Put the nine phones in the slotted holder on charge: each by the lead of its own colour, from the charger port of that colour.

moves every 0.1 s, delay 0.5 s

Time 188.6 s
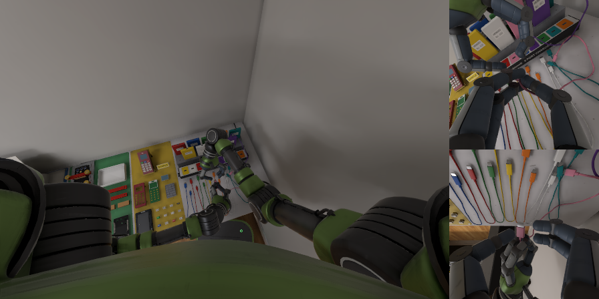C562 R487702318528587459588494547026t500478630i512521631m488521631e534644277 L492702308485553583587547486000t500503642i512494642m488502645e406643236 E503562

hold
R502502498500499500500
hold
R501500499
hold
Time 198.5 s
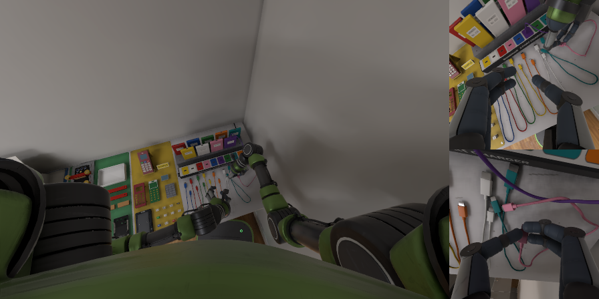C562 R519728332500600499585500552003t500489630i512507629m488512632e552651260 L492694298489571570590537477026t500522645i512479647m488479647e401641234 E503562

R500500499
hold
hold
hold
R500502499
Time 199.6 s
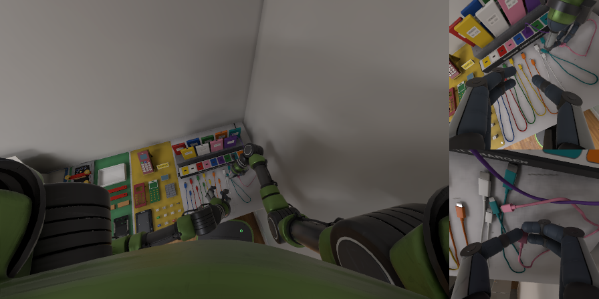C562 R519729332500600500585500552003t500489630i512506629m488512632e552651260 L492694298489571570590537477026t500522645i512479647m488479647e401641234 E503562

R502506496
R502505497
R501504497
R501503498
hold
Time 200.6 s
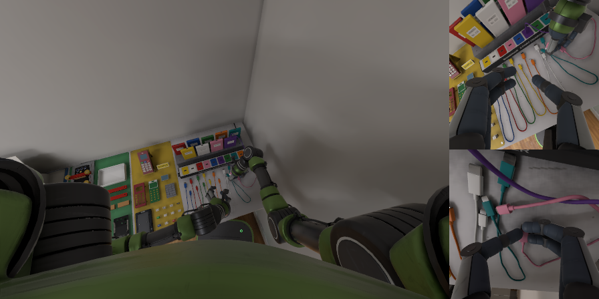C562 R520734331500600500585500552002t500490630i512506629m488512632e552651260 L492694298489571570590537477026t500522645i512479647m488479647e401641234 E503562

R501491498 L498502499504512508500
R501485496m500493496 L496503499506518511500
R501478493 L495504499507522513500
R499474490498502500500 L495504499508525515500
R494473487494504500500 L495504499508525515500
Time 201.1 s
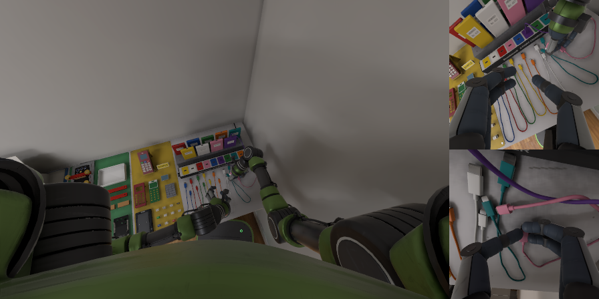C562 R519734331500600500585500552002t500490630i512506629m488512632e552651260 L491694298490570571589539475026t500522645i512479647m488479647e401640234 E503562

R488474486489507500500 L496504499508525515500
R481477486485510500500 L496504499507520512500
R477480486482512499500 L497503499505515509500
R474482486481514499500 L499502499503509505500
R473483486480514499500
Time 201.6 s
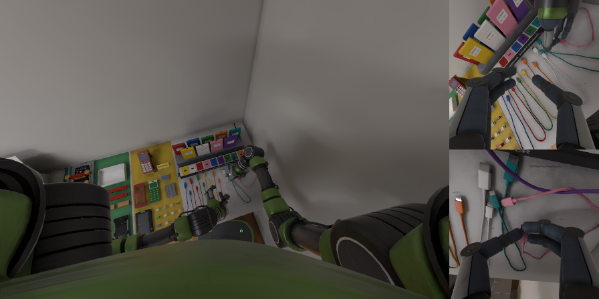C562 R519726329500600499586501551002t500489630i512506629m488512632e552652256 L490695299499562578571555457026t500522645i512479647m488479647e398639232 E503562

R472483485479514500500 L500500499
R473483486479514500500
R473483485479514500500
R473483486480514500500
R473483485480514500500
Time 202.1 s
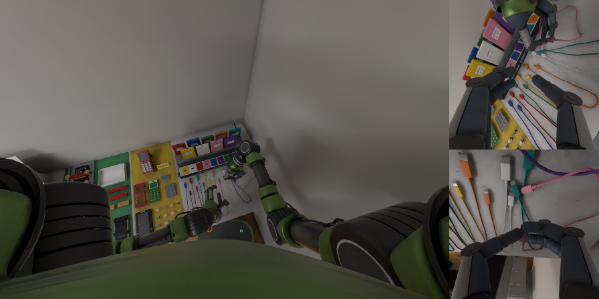C562 R511718323499597477593510536002t500489630i512506629m488512632e551651260 L489696299508557582555566448026t500522645i512479647m488479647e397637230 E503562

R473483486480514500500
R474484485480514499500
R476485486481513499500
R480488489484511499500
R485490491488508500500
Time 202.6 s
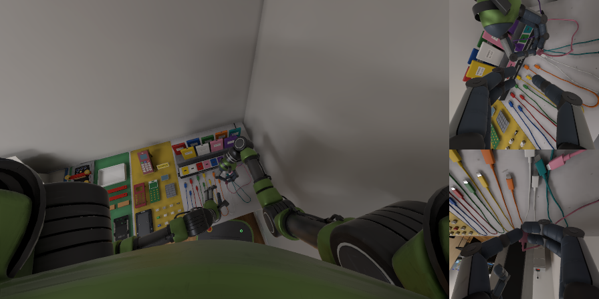C562 R500712317492587452598516514002t500489630i512506629m488512632e548650266 L489696299508557582555566448026t500522645i512479647m488479647e397637230 E503562

hold
R496497496
hold
R500499498500501500500
hold
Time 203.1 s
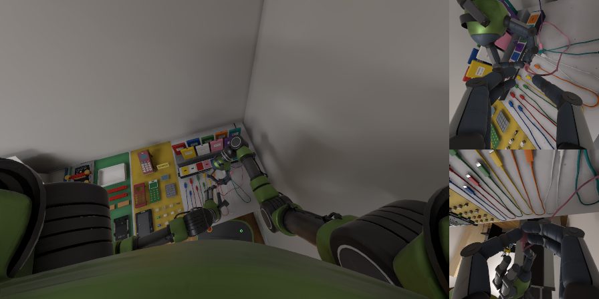C562 R491706312484574434599516494002t500489630i512506629m488512632e546649269 L489696299508557582555566448026t500522645i512479647m488479647e397637230 E503562

hold
R501500499
hold
hold
L499502502498501501500
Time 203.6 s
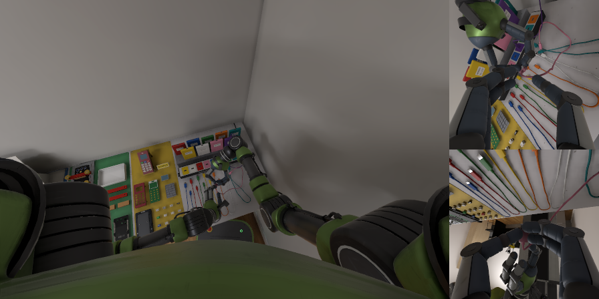C562 R489706312482572433598516491002t500489630i512506629m488512632e546649269 L489696299508557582555566448026t500522645i512479647m488479647e397637230 E503562

L498505506495502501500
L497509512492503501500
L496512516490503501500
L497512516492503500500
L498511515
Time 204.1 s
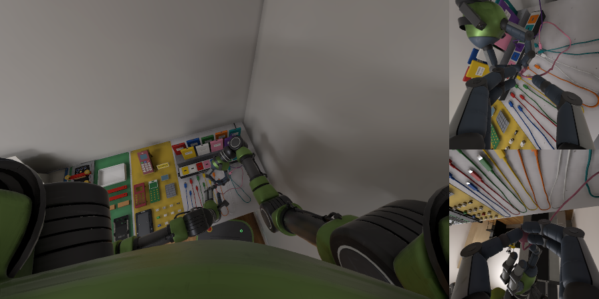C562 R489706312482572433598516491002t500489630i512506629m488512632e546649269 L489696299509557581554566448026t500522645i512479647m488479647e397637230 E503562

L499509511
L500506508
L500504505
hold
hold
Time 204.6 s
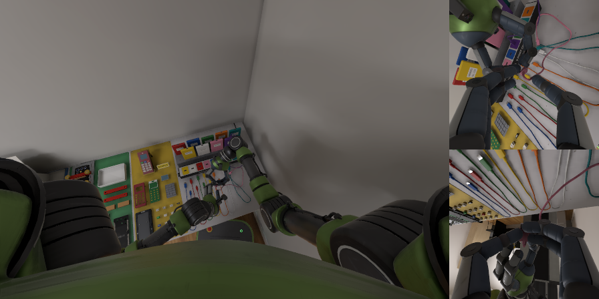C562 R489706312482572433598516491002t500489630i512506629m488512632e546649269 L487701304511566575552561439026t500522645i512479647m488479647e407639219 E503562

Lt500496501i500505500m500505500
Lt500496500m500506500
Lt500495500i500505500
Lt500494500i500506500m500506500
Rt500503498m500498499 Lt500494500i500506500m500506500
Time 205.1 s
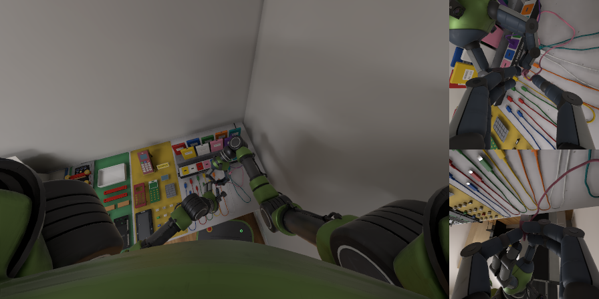C562 R489706312482572433598516491002t500489630i512506629m488512632e546649269 L487702306511566574552560439026t500522645i512479647m488479647e410640217 E503562

Rt500503498 Lt500495500m500506500
Rm500500501 Lt500494500i500506500m500506500
Rt500502499i500499500 Lt500494500i500506500m500506500
Lt500494500i500506500m500506500
Rm500499500 Lt500495499i500507499
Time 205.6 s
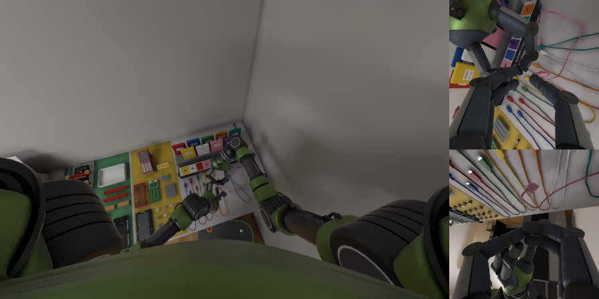C562 R489706312482572433598516491000t500492629i512506629m488506628e546649269 L487702307511566575552560439013t500515646i512484647m488487647e410640217 E503562

Lt500496498i500505498m500504498
Rt500497501i500502501m500501500 Lt500496497i500505497
Rt500492501i500507501m500506500 Lt500495498i500506498m500505498
Rt500488502i500511501m500509500
Rt500490501i500510501m500509500 Lt500499500i500503499m500503499
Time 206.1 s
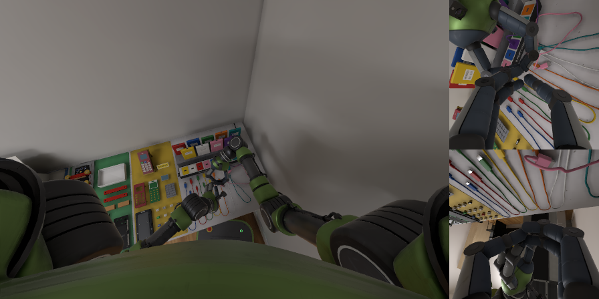C562 R489706312482572433598516491000t500495628i512506629m488507630e546649269 L487702307511566575552560439000t500507646i512490648m488495647e410640217 E503562

Rm500506500 Lt500499500i500501500m500502499
hold
Rm500501500
hold
R502498503
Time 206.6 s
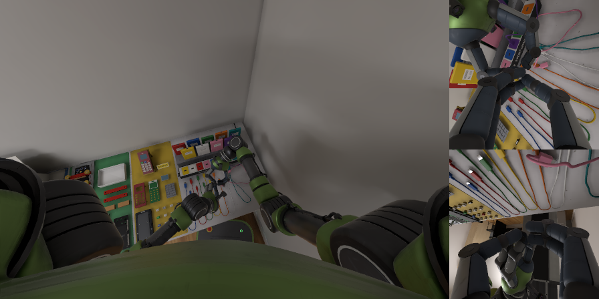C562 R489706312482572433598516491013t500485629i512514630m488514630e546649269 L487702307511566574552560439000t500505644i512494646m488496646e411640217 E503562

R502497507
R502497507
hold
hold
hold
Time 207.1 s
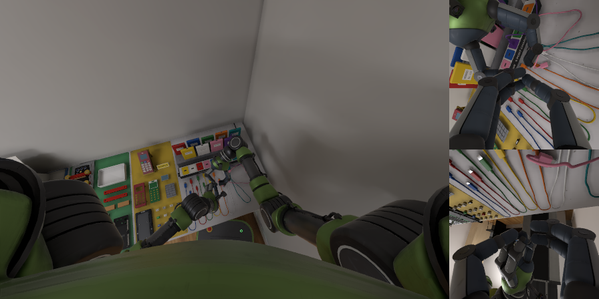C562 R489706312482572433598516491018t500482629i512517631m488517631e546649269 L487702307511566574552560439000t500505645i512494646m488496646e411640217 E503562

hold
R501497503t500495500i500504500m500504500 L498497496
R502494508t500494500i500506500m500506500 L494495494t500503500i500497500m500498500
R504491516502499500500 L487491490t500511501i500490501m500489501
R508490521504497500500t500497500 L480487486t500516501i500486500m500484500
R515495523509494500500 L475484483t500514500i500487500m500485500
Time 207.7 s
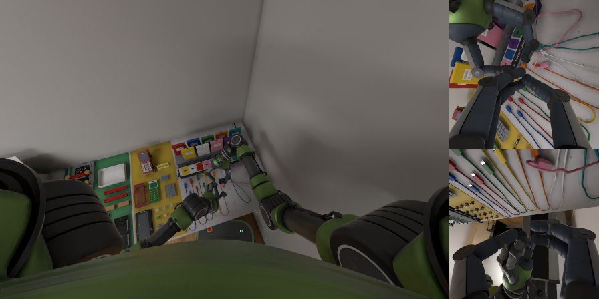C562 R490705314482572433598516491018t500482629i512517631m488517631e546648270 L487702307511566574552560439000t500505645i512494646m488496646e411640217 E503562

R522502522513490500500 L472482480t500509500i500492500
R527509519517488501500 L472482480
R531513518520486501500 L473482481
R533515517521485501500 L478485484
R534516517521485500500 L484489488
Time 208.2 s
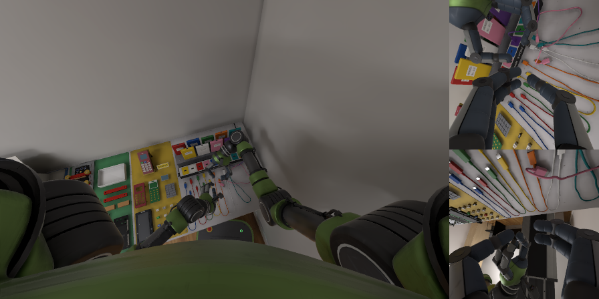C562 R492703320484574435598516494030t500476629i512523631m488523631e545647275 L482699303511566574552560439018t500518645i512483646m488484647e408636212 E503562

R534517517521485500500 L491493493
R534517517521485500500
R534517516522485500500
R534517516522485500500
R534517516522485500500
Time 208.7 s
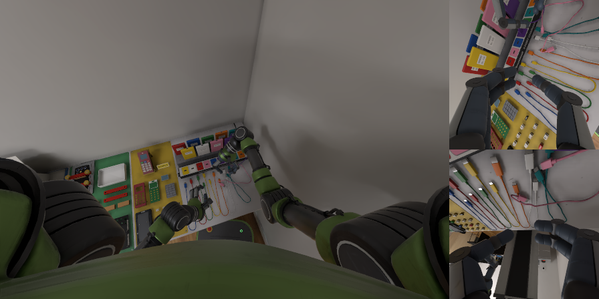C562 R503708328493588453597516516030t500476629i512523631m488523631e547647275 L472693297511566574552560439026t500522645i512479647m488479646e407628199 E503562

R534517516521485500500
R534517516521485500500
R532516515520486500500
R527514512517488499500
R520511509513491499500
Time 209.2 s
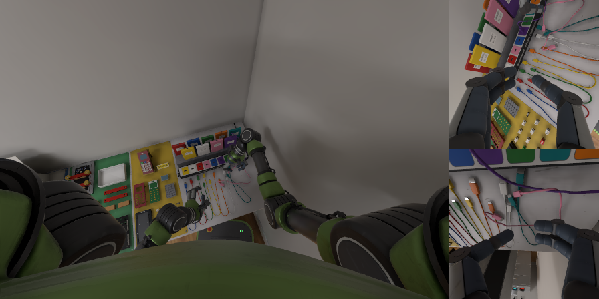C562 R516715335499598479592509538030t500476629i512523631m488523631e550649269 L471692296511566574552560439026t500522645i512479647m488479646e407627197 E503562

R512511505
R506512502504497500500
R502516500
R501520500
R500523499
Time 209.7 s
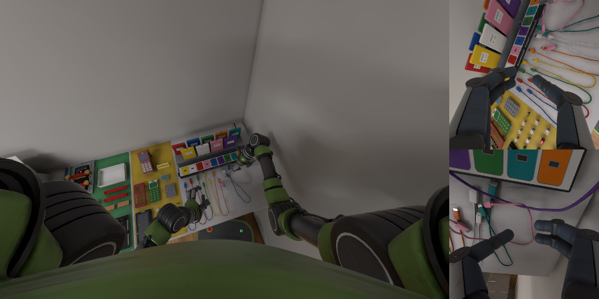C562 R528721341501600504584497554030t500476629i512523631m488523631e552650264 L471692296511566574552560439026t500522645i512479647m488479646e407627197 E503562

R500523499
R500521499
R501518499
R501512499
hold
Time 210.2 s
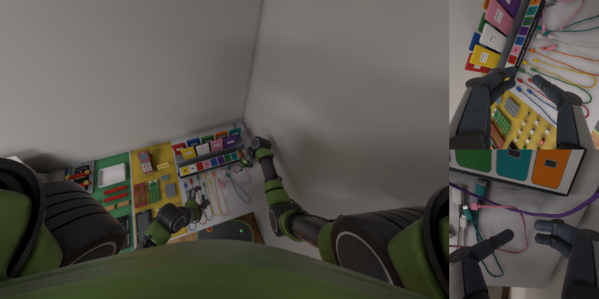C562 R529727342501600507583495556030t500476629i512523631m488523631e553650265 L471692296511566574552560439026t500522645i512479647m488479646e407627197 E503562

hold
Rt500504500i500496500m500496500
Rt500505500i500495500m500495500
Rt500505500i500495500m500495500
Rt500505500i500495500m500495500
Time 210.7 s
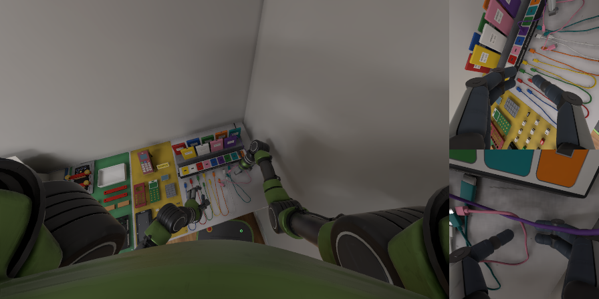C562 R529734342501600507583495556030t500476629i512523631m488523631e553650266 L471692296511566574552560439026t500522645i512479647m488479646e407627197 E503562

Rt500505500i500495500m500495500
Rt500505500i500495500m500495500
Rt500505500i500495500m500495500
Rt500505500i500495500m500495500
Rt500505500i500495500m500495500
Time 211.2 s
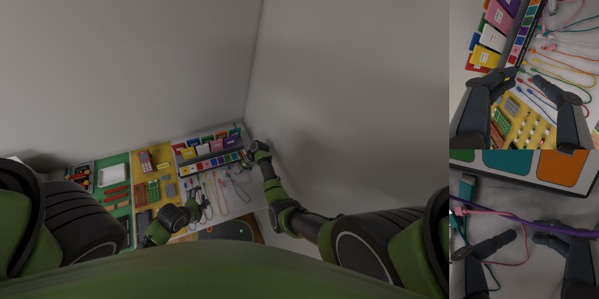C562 R529734342501600507583495556020t500481629i512518631m488518631e553650267 L471692296511566574552560439026t500522645i512479647m488479646e407627197 E503562

Rt500505500i500495500m500495500
Rt500505500i500495500m500495500
Rt500505500i500495500m500495500
Rt500505500i500495500m500495500
Rt500505500i500495500m500495500
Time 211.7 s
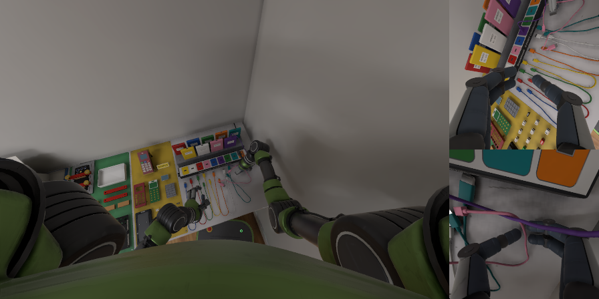C562 R529734342501600507583495556005t500489629i512511631m488511631e553650266 L471692296511566574552560439026t500522645i512479647m488479646e407627197 E503562

Rt500505500i500495500m500494500
R500498498t500502499i500498499m500498499
R501495497500501500500t500505496i500496497m500495497
R502490494500502500500t500506496i500495497
R503485492m500495497
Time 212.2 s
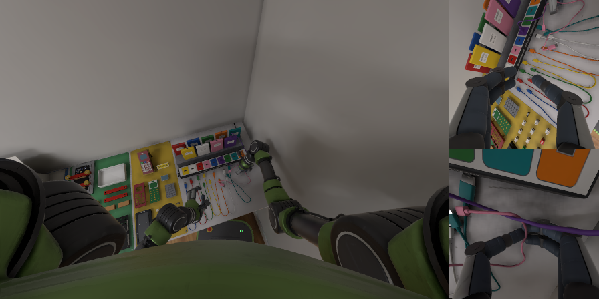C562 R529734342501600507583495556000t500494630i512505631m488506632e553650266 L471692296511566574552560439026t500522645i512479647m488479646e407627197 E503562

R504483488500503500500i500496498
R505483484500503500500
R508485479501504499500
R510487473501505499500
R512489470502505499500
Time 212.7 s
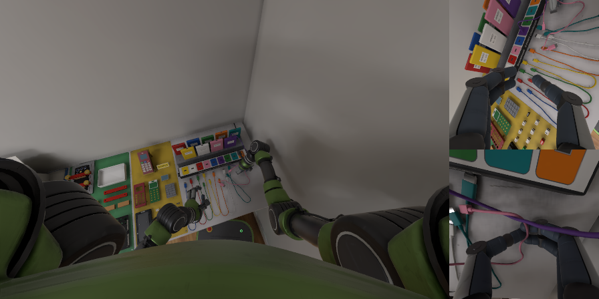C562 R530732341501600507583495555000t500495630i512503631m488505632e553650264 L471692296511566574552560439026t500522645i512479647m488479646e407627197 E503562

R512491467502505499500
R513492466503505499500
R513493466503506499500
R513493466502506499500
R513494466502505499500
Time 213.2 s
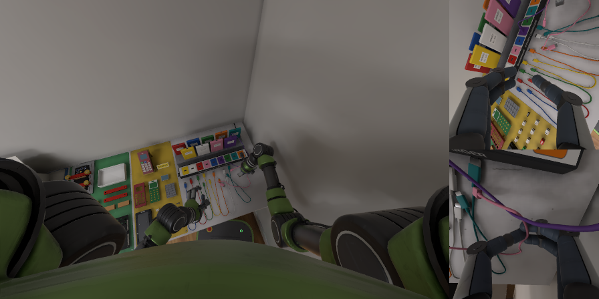C562 R533726333502600508586494551000t500496630i512503631m488505632e554652253 L471692296511566574552560439026t500522645i512479647m488479646e407627197 E503562

R513498466501504499500
R513502466501504499500
R513506467
R512509467500503499500
R512510467500503500500
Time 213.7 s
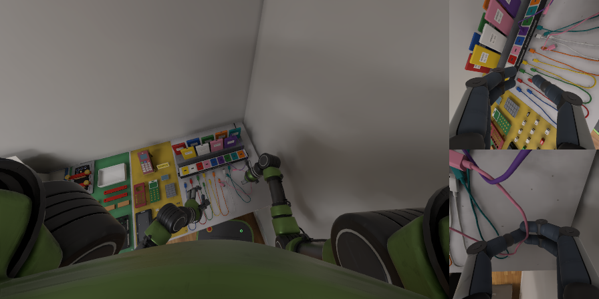C562 R537723321504599511589491544000t500496630i512503631m488505632e555653237 L471692296511566574552560439026t500522645i512479647m488479646e407627197 E503562

R512511467500503500500
R512511468
R512511469500502500500
R511511472
R509509475
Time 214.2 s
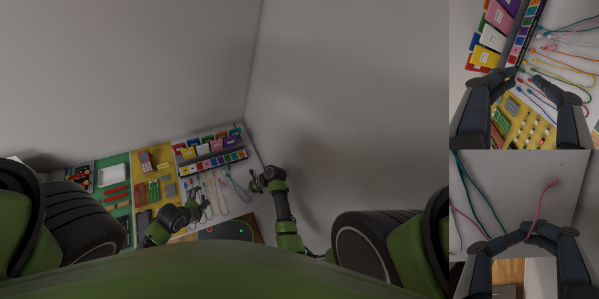C562 R542725308506599512591490540000t500496630i512503631m488505631e555651224 L471692296511566574552560439026t500522645i512479647m488479646e407627197 E503562

R507507481500501499500
R505505487
hold
R502502497500500500500
hold
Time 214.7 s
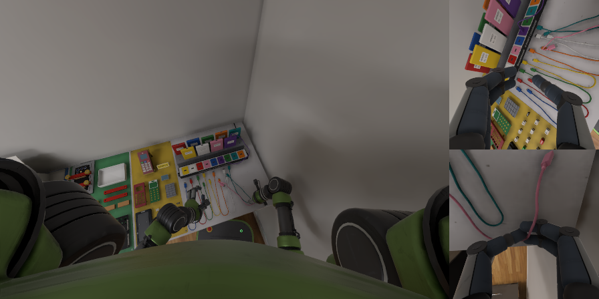C562 R546729296506599512592490538000t500496630i512503631m488505631e553648214 L471692297511566574552560439026t500522645i512479647m488479646e407627197 E503562

hold
hold
hold
hold
L500500500
